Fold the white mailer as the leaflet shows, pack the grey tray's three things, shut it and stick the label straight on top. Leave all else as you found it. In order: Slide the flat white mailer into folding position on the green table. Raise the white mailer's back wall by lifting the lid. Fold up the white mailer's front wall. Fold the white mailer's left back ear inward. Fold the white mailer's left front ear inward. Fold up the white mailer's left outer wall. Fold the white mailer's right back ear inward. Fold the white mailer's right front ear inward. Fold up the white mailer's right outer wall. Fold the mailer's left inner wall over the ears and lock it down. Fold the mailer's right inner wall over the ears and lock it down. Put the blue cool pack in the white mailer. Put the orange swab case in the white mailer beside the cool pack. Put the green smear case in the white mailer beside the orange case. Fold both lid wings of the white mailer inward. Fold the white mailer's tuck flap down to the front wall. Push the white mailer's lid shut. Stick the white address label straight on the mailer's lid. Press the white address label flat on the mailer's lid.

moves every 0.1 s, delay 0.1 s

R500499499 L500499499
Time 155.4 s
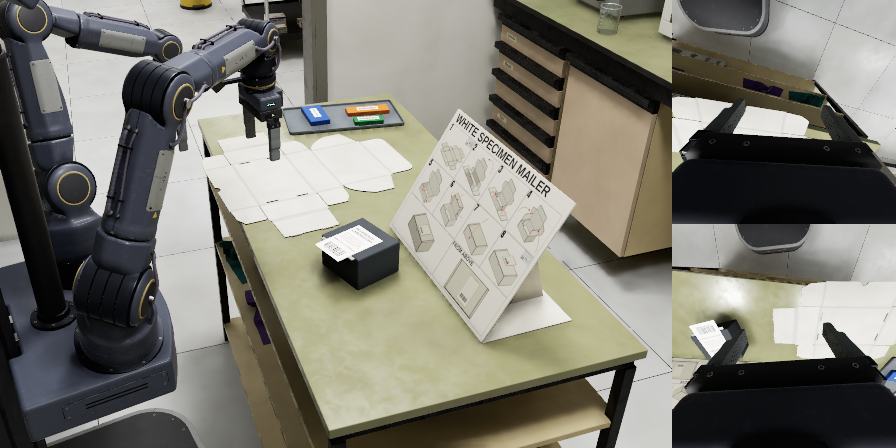C532 R463679605500600500451500587110e431620534 L403705667500600500451500587110e346617622

R500497499 L499497499
R499493498e500493500 L499492499e500493500
R499486498e500485500 L500485499e500485500
R499478499e500479500 L500478499e501479500
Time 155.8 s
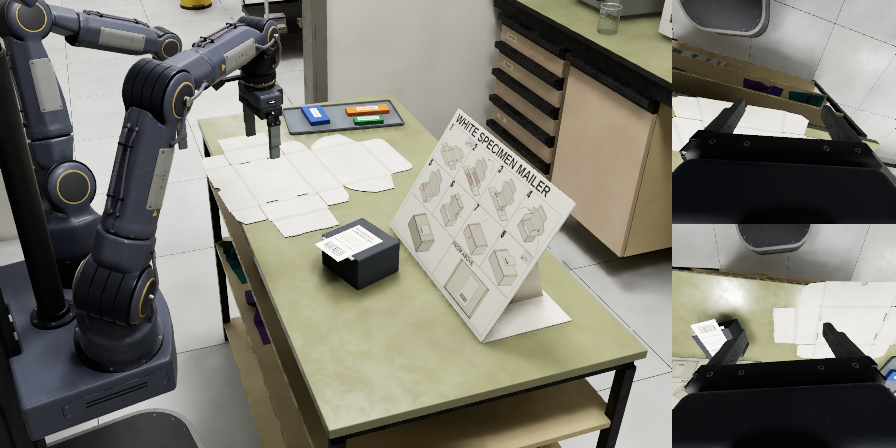C532 R463676605500600500451500587110e430617534 L403702667500600500451500587110e346615622

R500474499e500479500 L500474498e499478499
R500473498e500478500 L500473498e499478499
R500475498e500479500 L499476499e500479500
R499478499e500479500 L499478499e500479500
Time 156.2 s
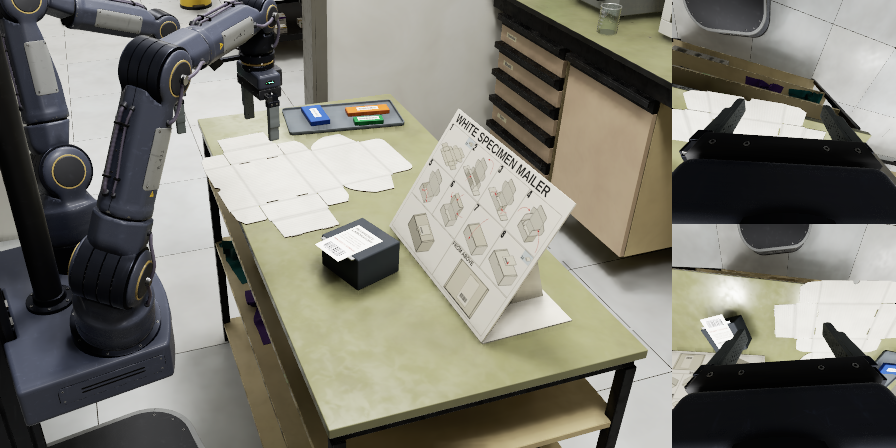C532 R463666605500600500451500587110e430608534 L403691667500600500451500587110e345606622

R499478499e500479500 L500477499e500478501
R500479499e500479500 L500478499e500478501
R500479499e500479500 L499479499e501479501
R500478499e500479500 L499479498e500479500
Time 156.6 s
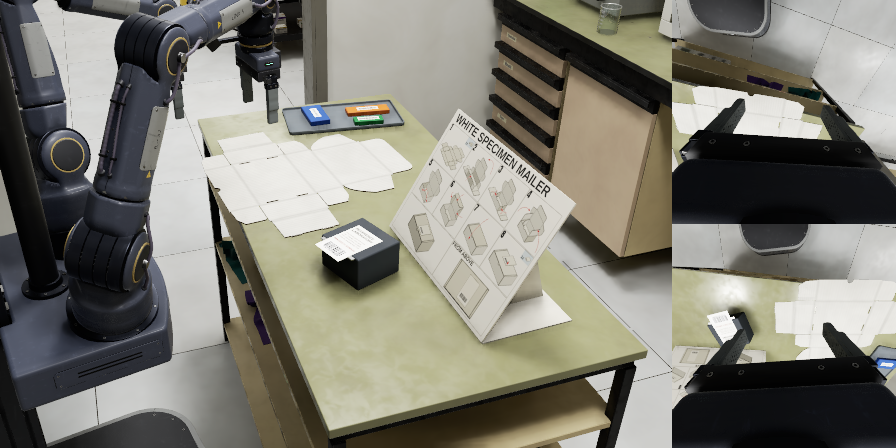C532 R463657605500600500451500587110e430599534 L403682667500600500451500587110e345596622

R499479498e500479500 L500479498e500479500
R499479498e500479500 L500479499e501479500
R500479499e500479500 L500478499e501479501
R500482499e501479500 L500482498e501479501
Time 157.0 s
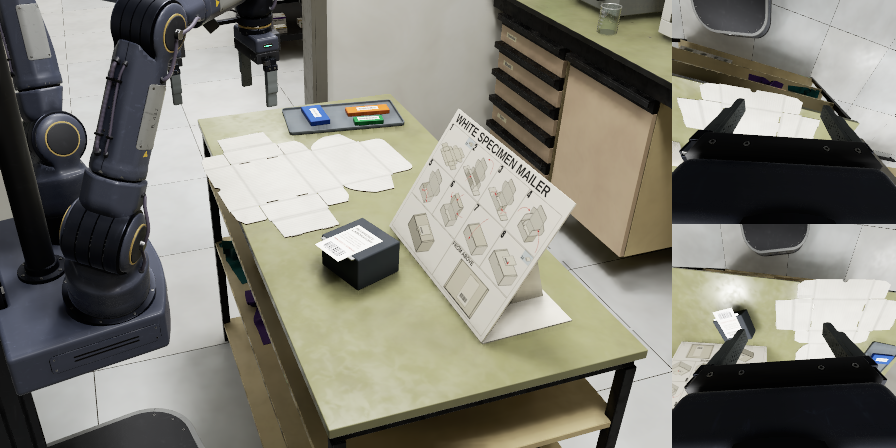C532 R463648605500600500451500587110e430590534 L403674667500600500451500587110e345588622

R500488498e501482500 L499488499e502482502
R499495498
hold
hold
